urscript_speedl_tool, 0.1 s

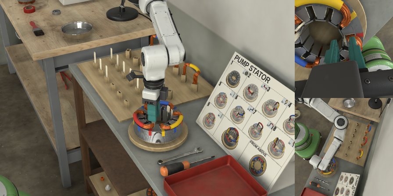R 13 892 1251, 0 100 0, -33 0 -95, 21. Base. Camera 1007, -1 55 84, 100 1 0

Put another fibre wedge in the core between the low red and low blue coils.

speedl(in_tool([-0.119, -0.115, -0.079, 0.04, 0.00, 0.13]), a=5)
rq_move(198)
set_base([0.000, 0.000, 0.00])
